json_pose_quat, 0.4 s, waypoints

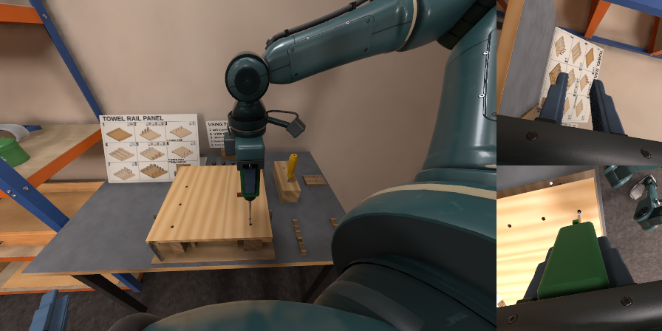R 337 -195 283, -1 -1 -100, -88 48 1, 42. L 395 236 111, 100 -2 -2, 2 1 100, 26. Base. Head -32 38. Camera 102 -46 542, 67 -42 -62, -53 -85 0
{"right": {"position": [0.337, -0.195, 0.283], "rotation": [0.009, 0.511, -0.859, 0.002], "gripper": 0.042}, "left": {"position": [0.395, 0.236, 0.111], "rotation": [0.504, 0.507, 0.502, 0.488], "gripper": 0.026}, "base": [0.000, 0.000, 0.000], "head": [-0.559, 0.665]}

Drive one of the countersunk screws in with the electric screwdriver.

{"right": {"position": [0.336, -0.195, 0.268], "gripper": 0.032}}
